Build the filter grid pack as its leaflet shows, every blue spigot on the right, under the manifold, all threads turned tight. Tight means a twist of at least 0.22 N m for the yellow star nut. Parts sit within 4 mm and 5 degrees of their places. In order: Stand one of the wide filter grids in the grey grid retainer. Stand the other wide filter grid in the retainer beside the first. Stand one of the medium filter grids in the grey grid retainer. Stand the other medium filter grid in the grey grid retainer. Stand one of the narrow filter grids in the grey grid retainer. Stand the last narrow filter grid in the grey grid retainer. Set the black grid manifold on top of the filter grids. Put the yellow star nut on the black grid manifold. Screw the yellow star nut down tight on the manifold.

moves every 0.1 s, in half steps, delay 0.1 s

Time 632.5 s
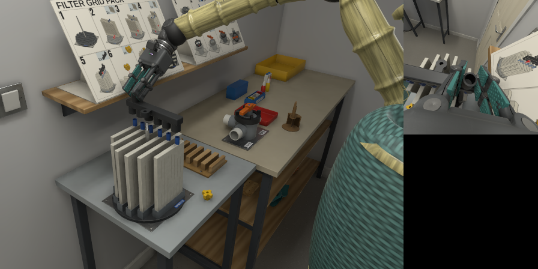C530 R454596480454565439420500560027e587510480

hold
hold
R502508501498498499500
R504520499
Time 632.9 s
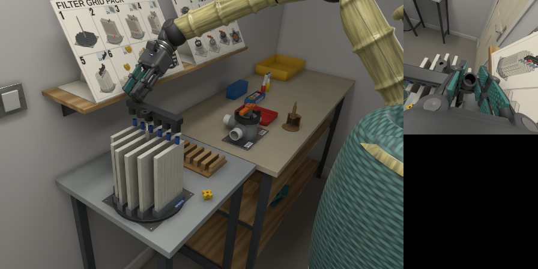C530 R454596480454565439420500560027e587510480

R502528500498498499500
R502530500
R502530500
R500528500
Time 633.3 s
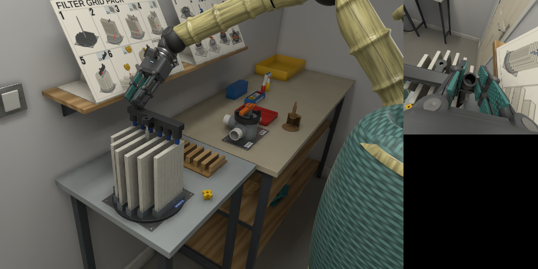C530 R455603480456564437419502559027e585513483

R500528498
R500524498
R500512498
hold
